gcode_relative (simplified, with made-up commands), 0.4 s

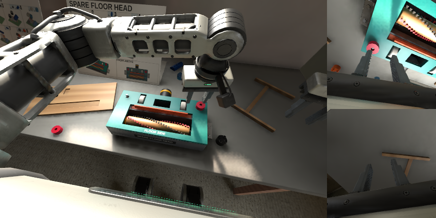R 366 -339 116, 0 0 -100, 30 95 0, 40. L 388 -50 113, 16 2 -99, -15 99 0, 40. Base. Head 9 55. Camera 112 11 428, 57 9 -81, 16 -99 0

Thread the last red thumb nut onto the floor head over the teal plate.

T2 G91 G1 X-25.0 Y87.3 Z2.1 A-0.3 B1.4 C12.0 S40.4
